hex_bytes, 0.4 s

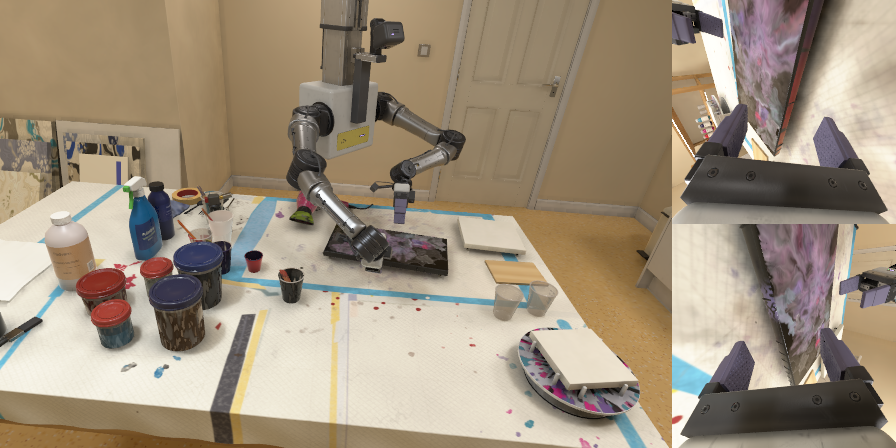R 157 649 1018, 24 65 72, 14 -76 63, 82. L 260 649 1282, -9 65 -76, 15 76 63, 82. Base. Camera 725, 3 48 88, 100 -5 0

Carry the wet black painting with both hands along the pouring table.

7F976686C7ED7FA7FE28D82988B88D81B7F27E028D800800800
